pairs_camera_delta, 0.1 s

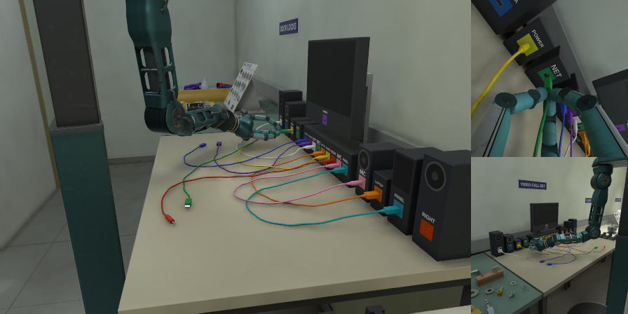R 150 -96 1269, 99 11 11, 14 -24 -96, 3, tips 0 -12 152, 7 4 153, -8 4 153. Base. Camera 1210, -3 -95 -30

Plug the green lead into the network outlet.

position x=+9 y=+9 z=+4 rotation rx=+0.0 ry=-0.1 rz=+0.1 grip=-2 thumb thumb_x=+0 thumb_y=+1 thumb_z=-1 index index_x=-1 index_y=+0 index_z=-1 middle middle_x=+1 middle_y=+0 middle_z=+0 | base forward=+0 left=+0 turn_left=+0.0
